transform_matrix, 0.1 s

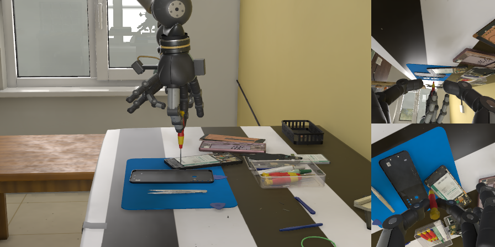R 362 42 803, 7 9 -99, 29 95 10, 6, tips 0 -13 144, 23 78 145, 0 11 146, -23 78 145. L 348 270 788, 0 -71 -70, 100 0 0, 29, tips 0 24 129, 23 -102 129, 0 -23 131, -23 -103 129. Base. Camera 322 -1054 1051, 4 97 -22, 100 -4 0
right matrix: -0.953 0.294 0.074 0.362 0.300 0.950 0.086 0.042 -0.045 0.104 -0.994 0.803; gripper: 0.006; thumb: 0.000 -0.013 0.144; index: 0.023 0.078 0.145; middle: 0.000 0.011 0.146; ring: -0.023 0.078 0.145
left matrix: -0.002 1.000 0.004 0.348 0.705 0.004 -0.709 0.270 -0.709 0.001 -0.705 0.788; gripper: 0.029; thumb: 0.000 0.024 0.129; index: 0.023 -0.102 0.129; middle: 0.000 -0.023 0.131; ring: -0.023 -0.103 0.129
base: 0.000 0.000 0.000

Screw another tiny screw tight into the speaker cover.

right matrix: -0.983 -0.185 0.017 0.362 -0.183 0.978 0.105 0.043 -0.036 0.100 -0.994 0.806; gripper: 0.000; thumb: 0.000 0.006 0.136; middle: 0.000 -0.019 0.129
left matrix: -0.001 1.000 0.004 0.348 0.706 0.003 -0.708 0.270 -0.708 0.002 -0.706 0.788; index: 0.023 -0.102 0.130
